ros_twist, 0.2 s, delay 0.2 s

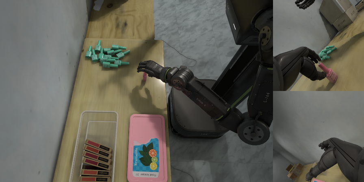R 480 -53 356, -11 99 4, 99 11 1, 81, tips 13 -10 103, 18 89 104, 3 90 105, -11 90 102, -24 88 86. L 453 124 72, 41 -29 -87, -71 50 -50, 37, tips 13 -15 104, 18 -64 106, 3 -64 105, -10 -65 102, -23 -67 92. Camera 492 632 777, 0 -50 -87, -100 -3 1

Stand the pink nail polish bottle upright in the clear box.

right_twist: {linear: {x: 0.000, y: 0.000, z: 0.000}, angular: {x: 0.00, y: 0.00, z: 0.00}}
right_gripper: {position: 0.081}
right_thumb: {thumb_x: 0.000, thumb_y: 0.000, thumb_z: 0.000}
right_index: {index_x: 0.000, index_y: 0.000, index_z: 0.000}
right_middle: {middle_x: 0.000, middle_y: 0.000, middle_z: 0.000}
right_ring: {ring_x: 0.000, ring_y: 0.000, ring_z: 0.000}
right_little: {little_x: 0.000, little_y: 0.000, little_z: 0.000}
left_twist: {linear: {x: 0.002, y: 0.000, z: -0.003}, angular: {x: 0.00, y: 0.00, z: 0.00}}
left_gripper: {position: 0.037}
left_thumb: {thumb_x: 0.000, thumb_y: 0.000, thumb_z: 0.000}
left_index: {index_x: 0.000, index_y: 0.000, index_z: 0.000}
left_middle: {middle_x: 0.000, middle_y: 0.000, middle_z: 0.000}
left_ring: {ring_x: 0.000, ring_y: 0.000, ring_z: 0.000}
left_little: {little_x: 0.000, little_y: 0.000, little_z: 0.000}
